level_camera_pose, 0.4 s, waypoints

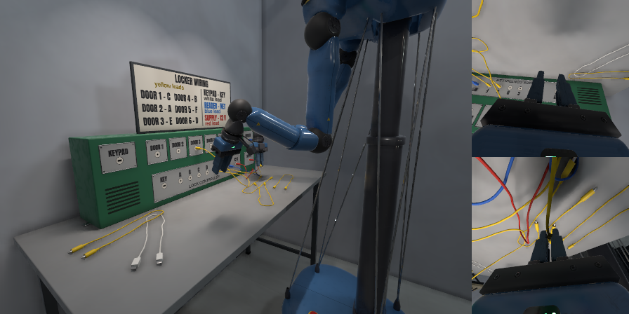R 132 252 1215, 3 95 -32, 93 8 35, 11. L -62 169 753, -33 88 33, -70 1 -72, 27. Base. Camera 1157, 0 17 99, 100 2 0
R533563554503595468593508535011 L485542438467588533430501428027 B500500500

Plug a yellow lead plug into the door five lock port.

R527552554491598483599506485000 L484542438
